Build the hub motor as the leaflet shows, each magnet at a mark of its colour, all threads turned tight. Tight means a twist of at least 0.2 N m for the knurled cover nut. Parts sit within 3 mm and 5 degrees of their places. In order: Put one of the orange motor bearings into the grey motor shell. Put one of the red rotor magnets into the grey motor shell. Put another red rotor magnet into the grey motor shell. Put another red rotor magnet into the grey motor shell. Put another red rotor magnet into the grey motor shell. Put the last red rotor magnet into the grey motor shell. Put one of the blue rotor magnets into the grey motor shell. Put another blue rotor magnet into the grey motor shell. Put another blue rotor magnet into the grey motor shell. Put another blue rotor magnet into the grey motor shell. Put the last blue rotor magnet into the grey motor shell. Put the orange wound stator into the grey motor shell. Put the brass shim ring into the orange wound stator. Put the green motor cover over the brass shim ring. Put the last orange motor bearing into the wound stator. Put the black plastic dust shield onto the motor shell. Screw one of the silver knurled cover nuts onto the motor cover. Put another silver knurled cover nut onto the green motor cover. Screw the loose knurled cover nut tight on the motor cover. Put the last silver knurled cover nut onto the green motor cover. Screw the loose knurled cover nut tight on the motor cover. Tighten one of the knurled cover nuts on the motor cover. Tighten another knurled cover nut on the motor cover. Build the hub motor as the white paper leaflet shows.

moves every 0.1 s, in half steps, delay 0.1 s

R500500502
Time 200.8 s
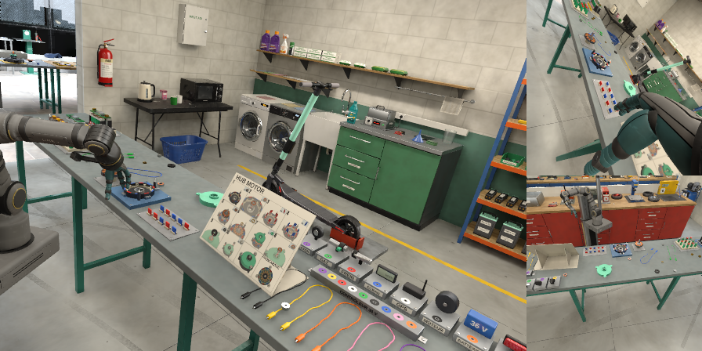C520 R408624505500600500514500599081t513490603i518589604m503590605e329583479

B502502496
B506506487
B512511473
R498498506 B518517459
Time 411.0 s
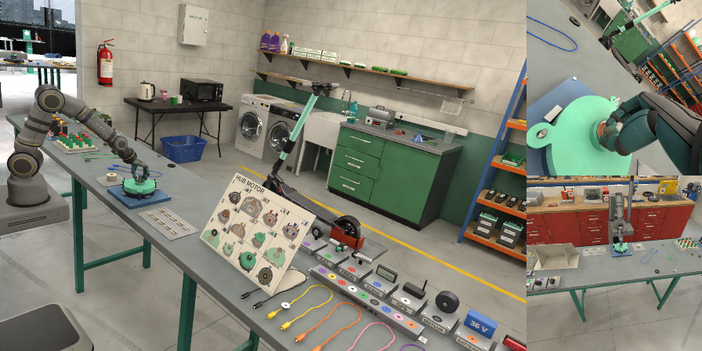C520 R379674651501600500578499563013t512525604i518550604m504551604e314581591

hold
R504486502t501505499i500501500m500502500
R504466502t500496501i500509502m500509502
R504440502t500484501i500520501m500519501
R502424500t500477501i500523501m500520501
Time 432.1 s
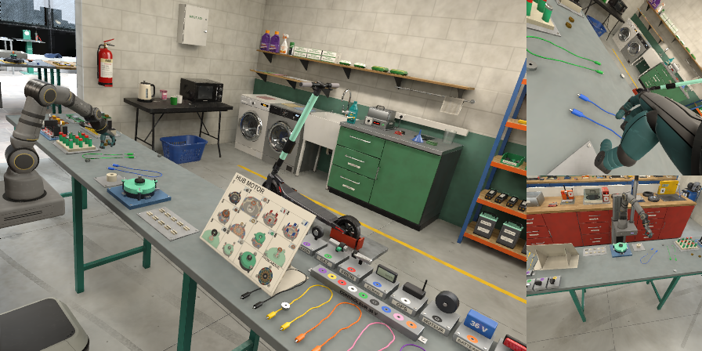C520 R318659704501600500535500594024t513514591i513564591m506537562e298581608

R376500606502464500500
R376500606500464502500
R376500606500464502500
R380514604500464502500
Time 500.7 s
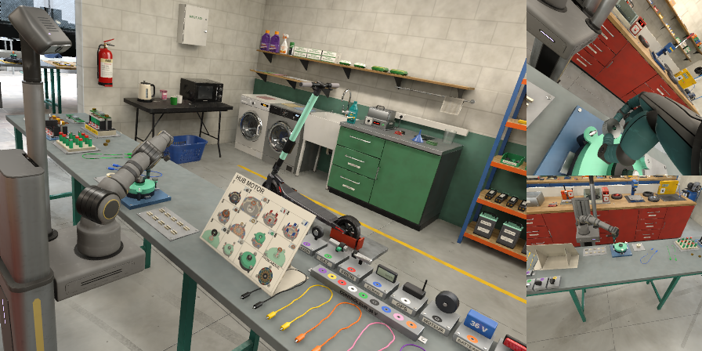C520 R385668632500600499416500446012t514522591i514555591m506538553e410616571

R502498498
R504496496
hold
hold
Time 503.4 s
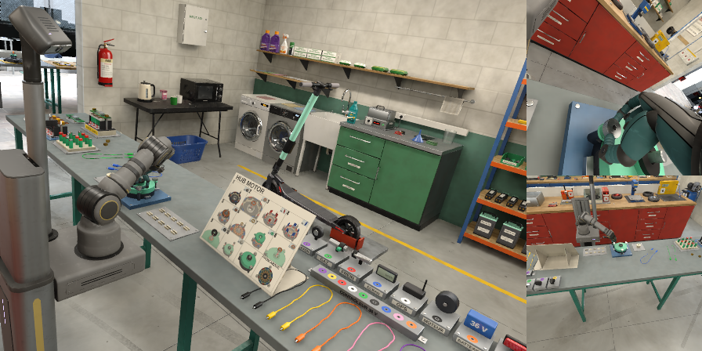C520 R385678631500600500400500496012t513522590i514555591m506538553e418606561

R500498498500540500500
hold
hold
hold
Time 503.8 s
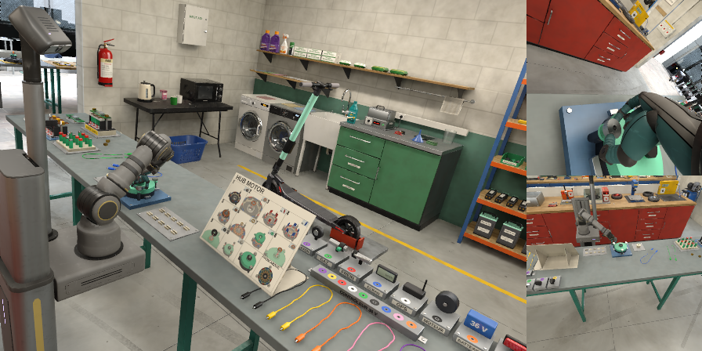C520 R385678631500600500401500514012t512522590i514555591m506538553e419602558

hold
R504500498t501505498i501494498
R506500498t500502499i500498499
R510500497t500499500i500501500
R512502497t500498500i500501500
R514502497t500497500i500501500
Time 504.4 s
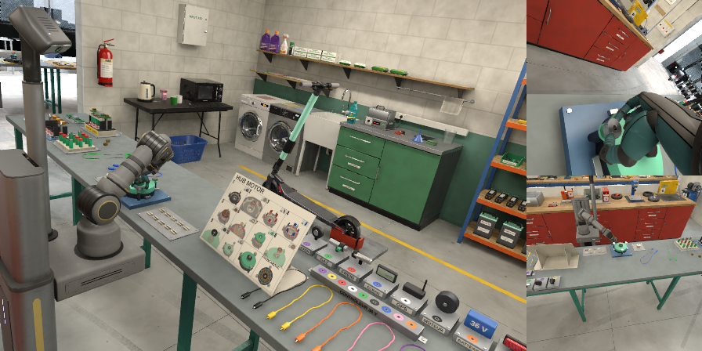C520 R385678631500600500401500514013t512522590i514557592m506538553e419602558

R516502497t500497500i500501500
R518502497t499494500i499505499m500500501
R520502499t500490500i499510499m500499505
R528502509t501490501i499512500m500498506
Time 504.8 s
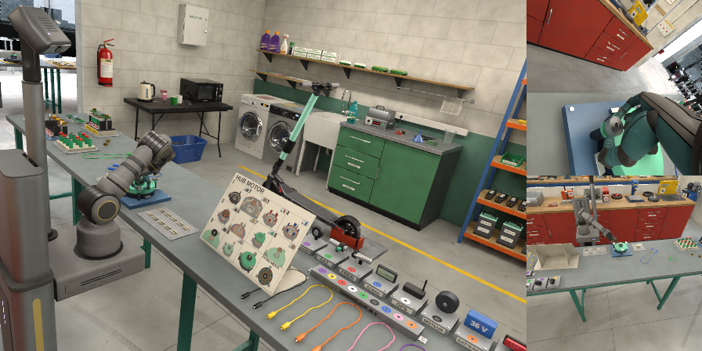C520 R387678630500600500401500514022t511517590i513564591m506538553e419602557

R537502522i499510501m500499506
R551500519t501497501i499506501m500500505
R562500507
R559500485i500499500
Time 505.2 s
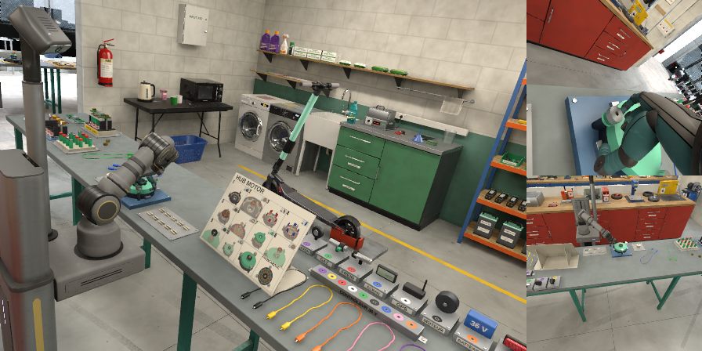C520 R392678633500600500401500513036t513508591i512577592m506536561e421605559

R548500464i501496500
R521500451i501493500
R489500445i501492500
R458502460i501494501
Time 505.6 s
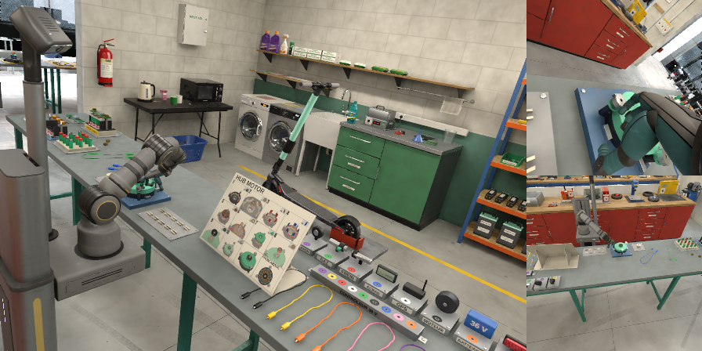C520 R399678629500600500401500515034t513508592i512573592m506536562e424602555

R441504483
R439504511
R448506529i500503501
R464506534i499505501
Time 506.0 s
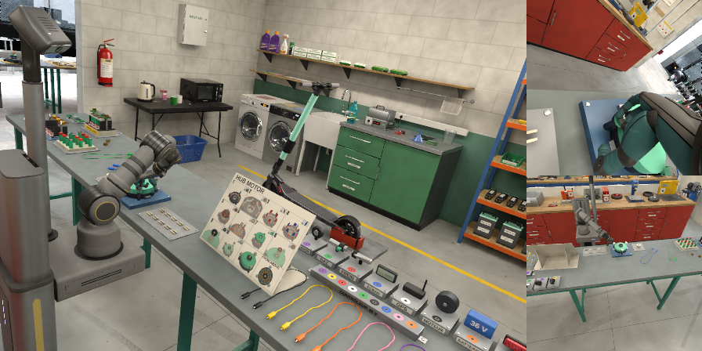C520 R392678626499600500401499513030t513508592i514565592m506537562e421601555

Ri498506501
Ri498505501
hold
Ri500500499
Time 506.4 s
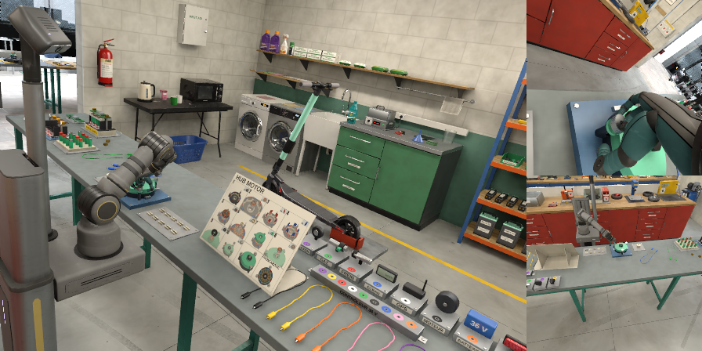C520 R388679630500600500401500513033t513508592i513572593m506537562e420602557

Ri500499499
hold
R508498504
R521498517
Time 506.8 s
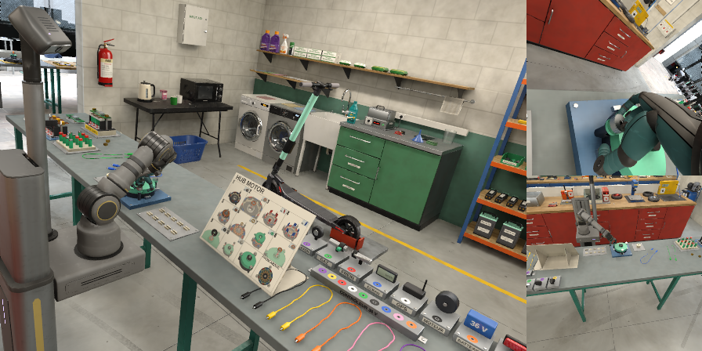C520 R388679630500600500401500513033t513508592i513571592m506537562e420602557

R537498524
R553500517i500499500
R562500499
R561500477i500495500
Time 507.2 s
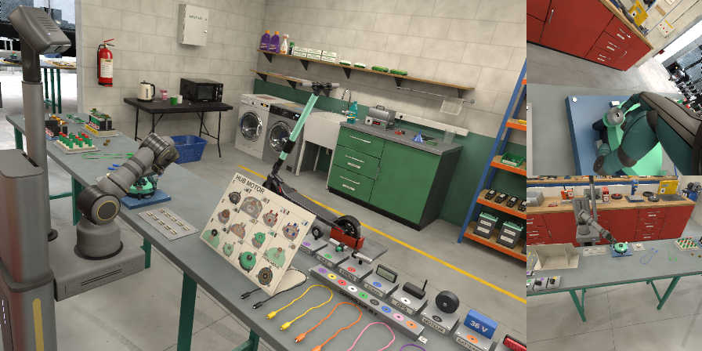C520 R392679633500600500401500513035t513508592i512575592m506537562e421605559

R542500458i501491500
R515502443i502487500
R481502439i503485499
R450502465
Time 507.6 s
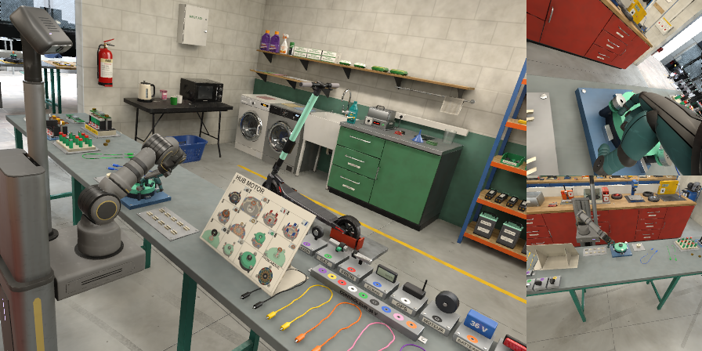C520 R399678628500600500401500515032t513508592i513569592m506537562e424601554

R440504495
R445506521i500501501
R464504540i499504502
R493504550i498506502
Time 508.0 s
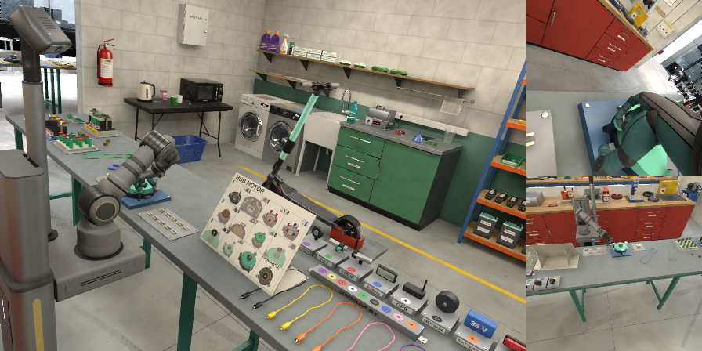C520 R391678626500600500401500513029t513508592i515562591m506537562e421601555

R524502545i498508502
R552504537i497507501
R564504507i497501500
R559502479
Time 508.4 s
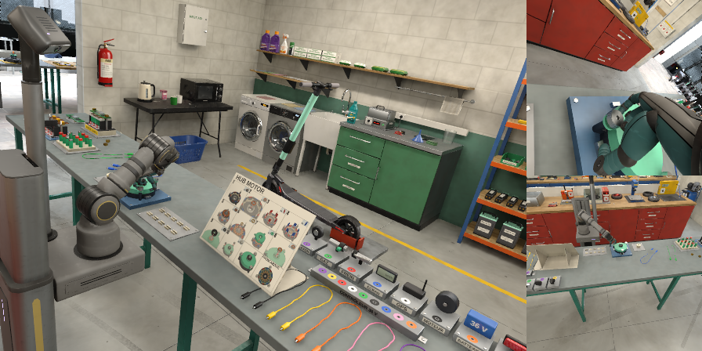C520 R392679633500600500401500513035t513508592i513576593m506537562e421605559

R542502458i500493500
R515502445i501487500
R483502441i502483499
R452500455i502487498
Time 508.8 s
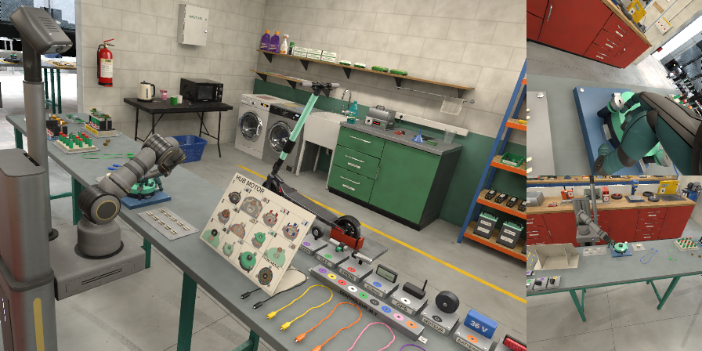C520 R399679630500600500401500516034t513508592i512573593m506537562e424602554

R438504491i501494499
R443504521i500498500
R464504540i499502501
R491502552i498506502
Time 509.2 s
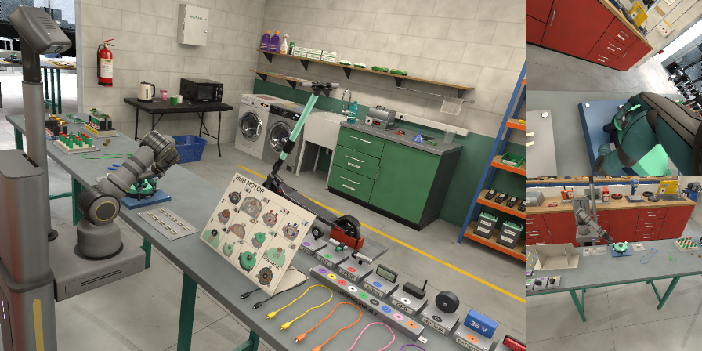C520 R391679626500600500401500513028t513508592i514562590m506537562e421601555

R523502549i498508502
R554502541i497508502
R566504509i497503501
R563502477
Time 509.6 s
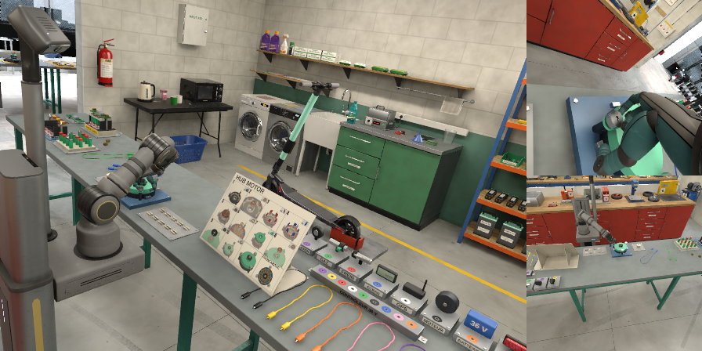C520 R392679633500600500401500513035t513508592i512574592m506537562e422605559

R544502454i499495500
R515502441i501489500
R479502441i501487499
R448502463i500493499
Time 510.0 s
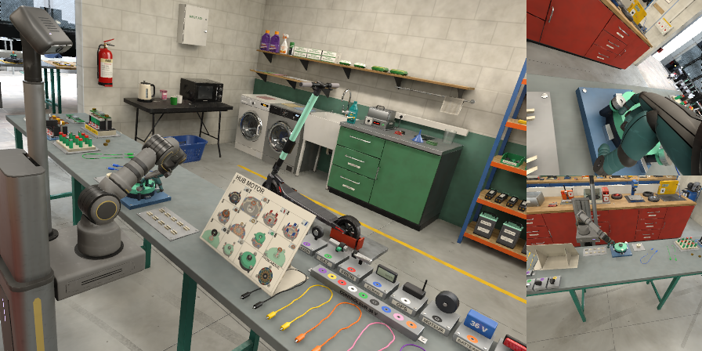C520 R399679628500600500401500515033t513508592i512571593m506537562e424602554

R436502497
R441504521
R462504542i499503501
R493502554i499505502
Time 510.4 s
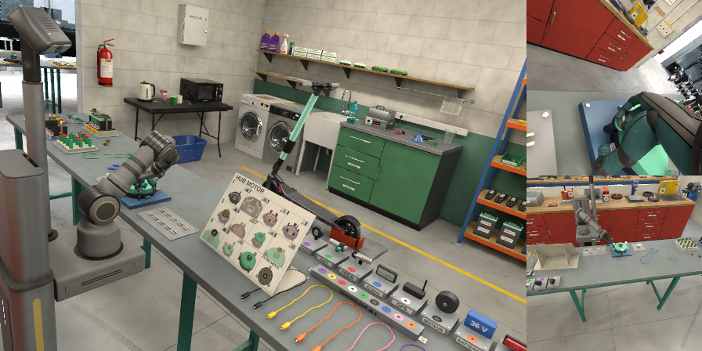C520 R390679626500600500401500513029t513508592i514564591m506537562e421601555

R525502549i498507502
R554502533i498504501
R568502505i498500500
R563500477
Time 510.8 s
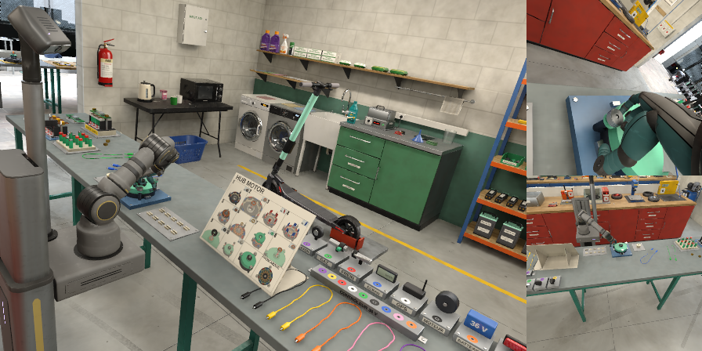C520 R392679633500600500401500513035t513508592i512575593m506537562e422606559

R544500456i500493499
R517500443i501487499
R487500439i502480499
R459500448i504473499
